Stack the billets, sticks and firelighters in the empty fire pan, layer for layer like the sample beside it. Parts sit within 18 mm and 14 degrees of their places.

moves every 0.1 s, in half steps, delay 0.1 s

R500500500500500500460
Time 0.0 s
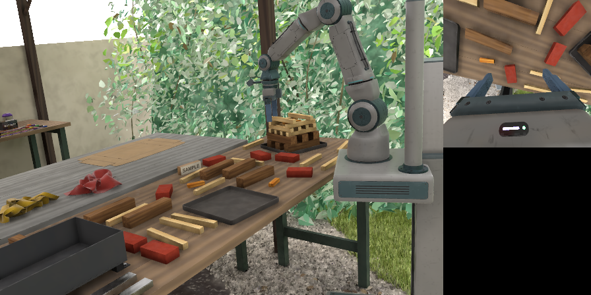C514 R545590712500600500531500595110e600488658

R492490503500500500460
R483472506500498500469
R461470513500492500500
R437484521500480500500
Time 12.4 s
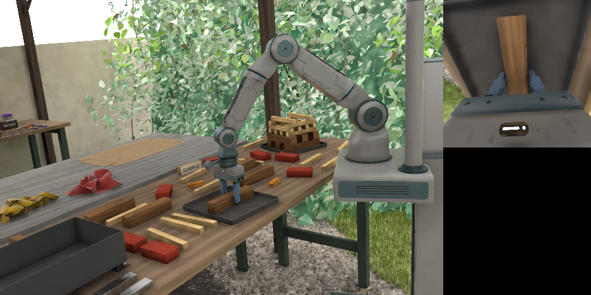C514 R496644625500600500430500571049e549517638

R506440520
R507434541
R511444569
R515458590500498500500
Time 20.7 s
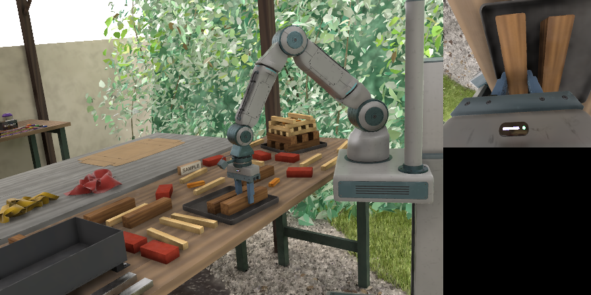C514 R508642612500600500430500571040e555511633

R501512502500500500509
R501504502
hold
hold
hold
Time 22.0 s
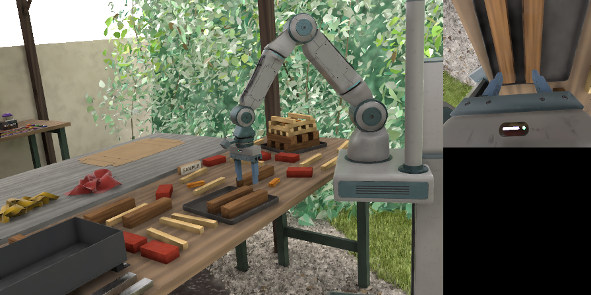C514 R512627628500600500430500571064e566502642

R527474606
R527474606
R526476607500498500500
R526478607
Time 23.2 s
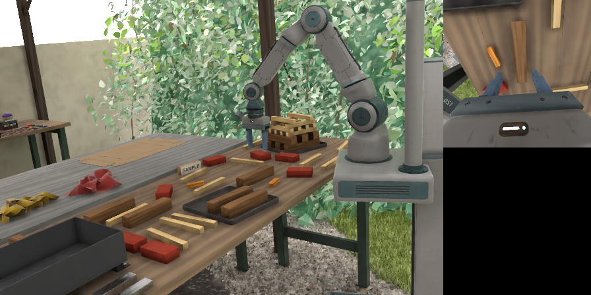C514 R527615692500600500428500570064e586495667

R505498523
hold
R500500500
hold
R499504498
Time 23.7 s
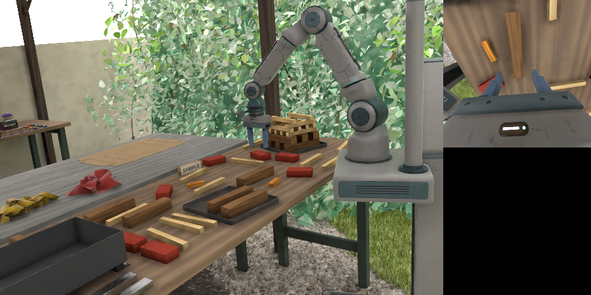C514 R528615696500600500428500570064e586495669

R492520491
R483540485
R477560479
R476574477
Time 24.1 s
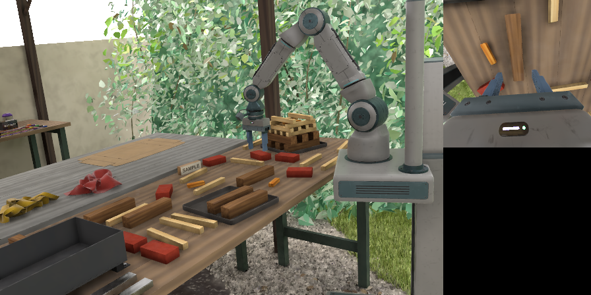C514 R526619694500600500428500570064e583497670

R482580483
R490578492
R496568498
R499556498e462530508
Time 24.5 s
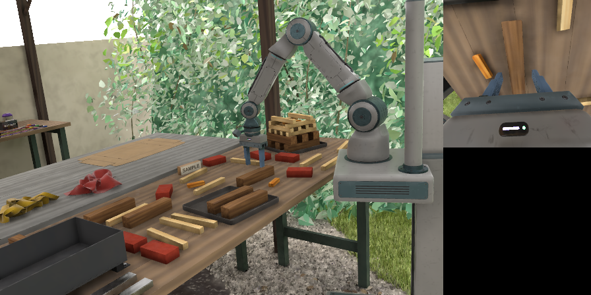C514 R523635691500600500428500570064e572505674

R500542500
R500528500
R500514500
hold
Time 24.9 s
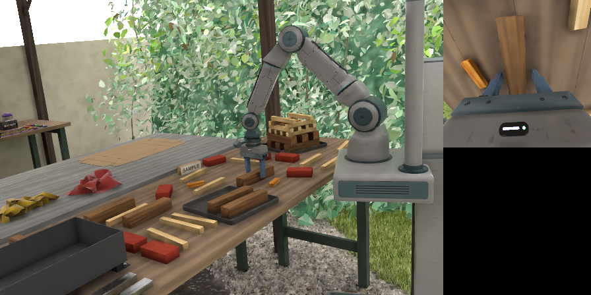C514 R523645690500600500428500570064e566510676

R500500500
R500500500500500500466
hold
R500500500
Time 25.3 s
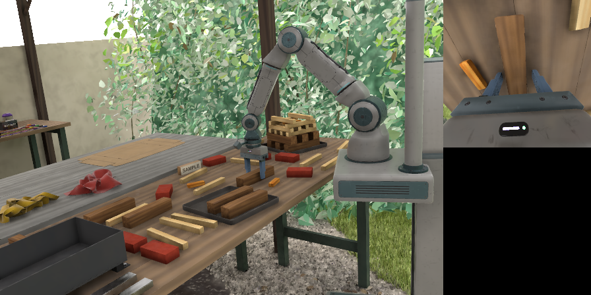C514 R522645690500600500428500570064e565511676

hold
hold
hold
R500480500
R500458500
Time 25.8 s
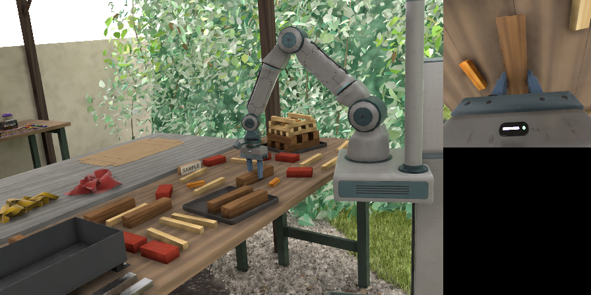C514 R523645690500600500428500570040e565511676

R496434493
R491422482
R474424460500502500500
R459436439
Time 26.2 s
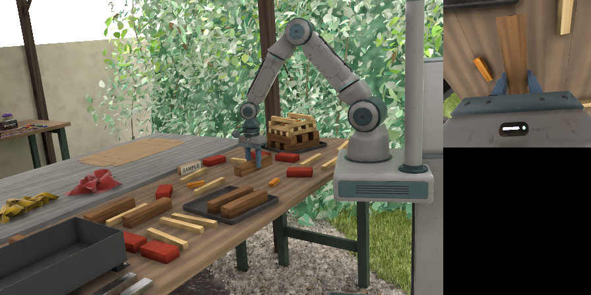C514 R521631688500600500429500570040e572504672

R448450426
R445458421
R444462420
R444466420500502500500
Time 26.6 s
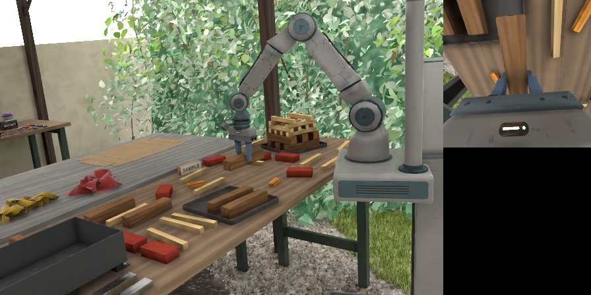C514 R510621672500600500429500571040e572500663

R445472421
R448482422
R454496432
R463506445
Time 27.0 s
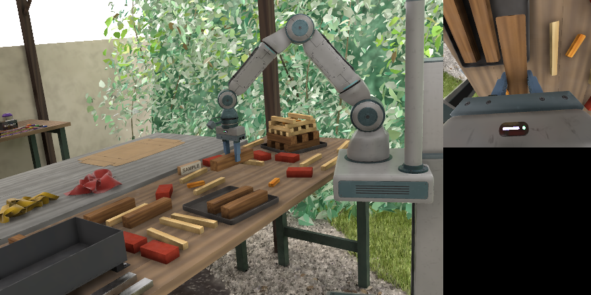C514 R499616656501600500430500571040e568501655

R476516466
R486522483
R496516493
hold
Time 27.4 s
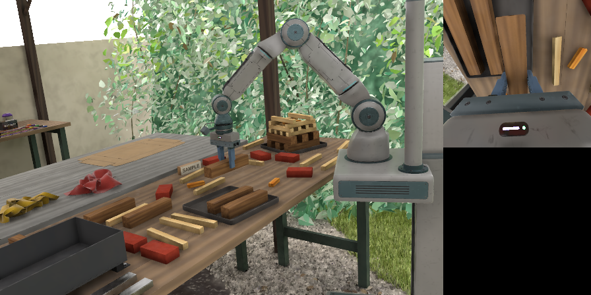C514 R494620649501600500430500571040e562505652

hold
hold
R486508490
R472518475
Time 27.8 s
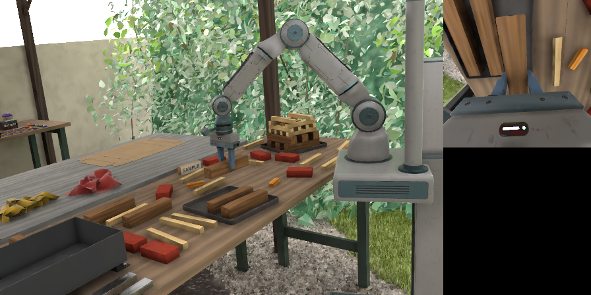C514 R494620649500600500430500571040e562505652

R456532461500502500500
R449542454
R454558458
R466568469
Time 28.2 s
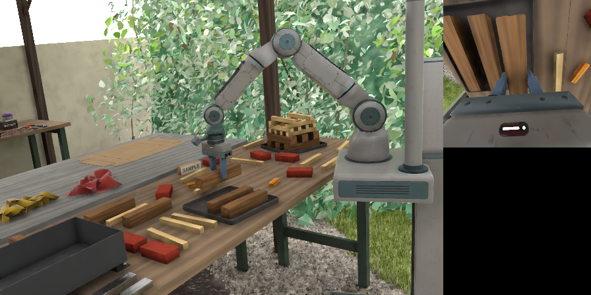C514 R485628641501600500431500572040e554512649

R482566483
R494558494
R500542500
R501530502500500500510
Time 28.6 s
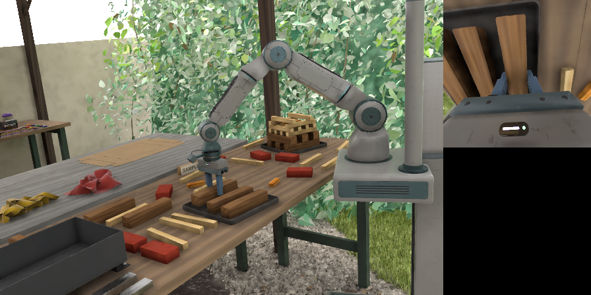C514 R482642638501600500431500572040e545522647

R501514502500500500509
hold
hold
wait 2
R500476500
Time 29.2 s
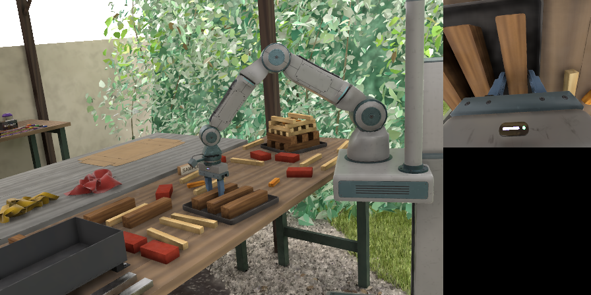C514 R482645638501600500431500572049e544524647

R501450502500500500515
R505424504
R510410512500506500500
R521408529500518500500
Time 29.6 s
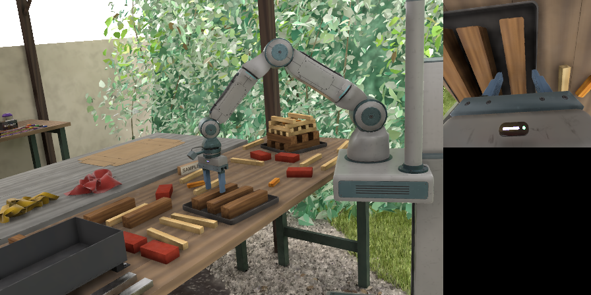C514 R482636638500600500431500572064e548519647

R532416546500528500500
R541432561500536500500
R547446570500538500500
R552460574499540498500
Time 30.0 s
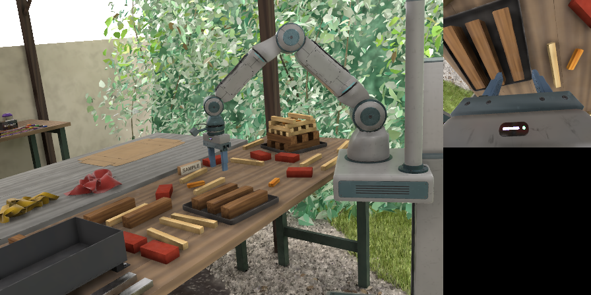C514 R488618647500600500445500583064e559507650

R553468575499540498500
R553476580500538500500
R553478580500538500500
R555482579500540500500
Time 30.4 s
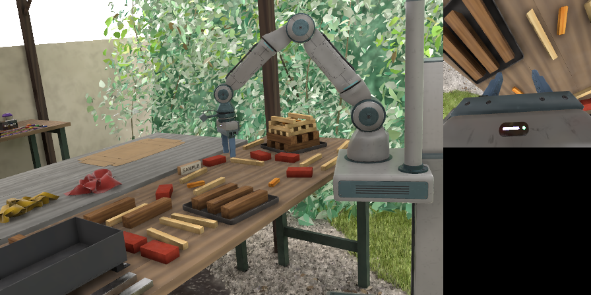C514 R499611663500600500471500596064e570500653

R555484579500540500500
R554486582500538500500
R554486582500538500500
R554488582500538500500
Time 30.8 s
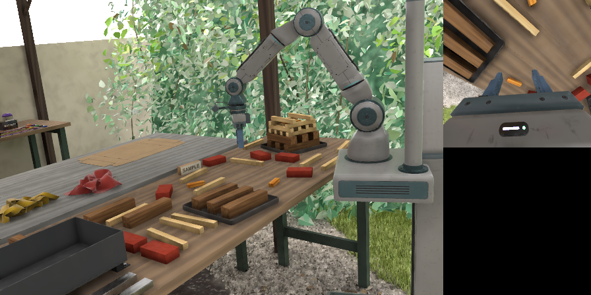C514 R510607680500600500499500600064e578496657

R554490582500540500500
R556492580501540497500
R556492580501538497500
R555492579500538500500
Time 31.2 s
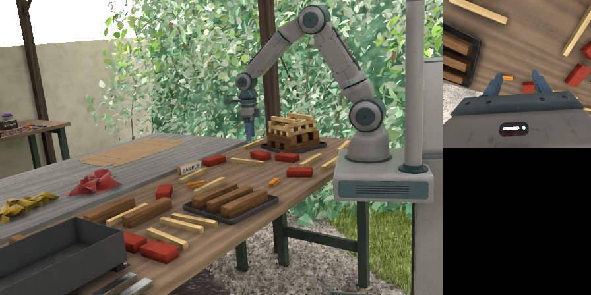C514 R522605697500600500528500596064e583494661

R556492580500540500500
R555492583500540500500
R554494582500538500500
R554494582500538500500
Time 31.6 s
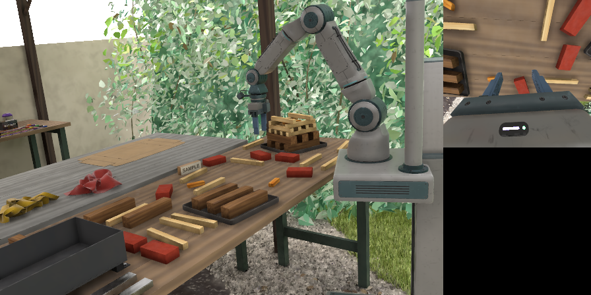C514 R534603714500600499554500584064e586494665

R554494582500538500500
R556496580502540499500
R556496580502540499500
R554494582500538500500
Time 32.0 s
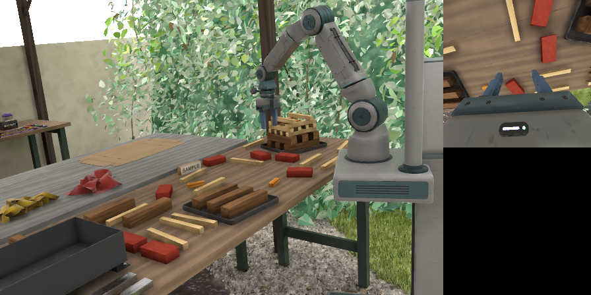C514 R545602732500600500576500565064e587495671

R554494582500538500500
R554496582500538500500
R556496580500540500500
R554496582502540499500
